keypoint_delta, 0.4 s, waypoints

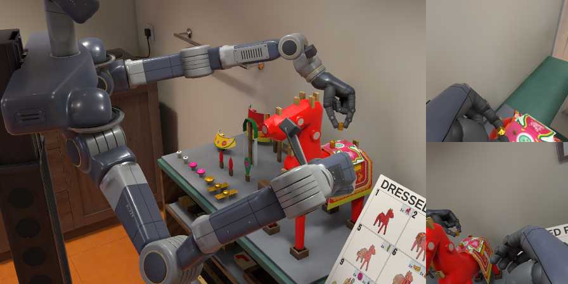R 190 494 883, -15 51 85, 96 -13 25, 29, tips 15 25 124, 21 69 125, 4 69 125, -12 70 122, -28 72 109. L 309 539 1196, -1 87 -49, -100 -1 1, 1, tips 15 -35 124, 16 -59 125, 7 -44 65, -10 -41 58, -21 -41 52. Base. Camera 832, -2 44 90, 100 4 0

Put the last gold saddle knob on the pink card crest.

R500499501504500501496501498t500500500i500501500m500500500r500500500l500500500 L508509476508499498499499498t501493498i501507498m500500501r500500500l500501500 B500500500
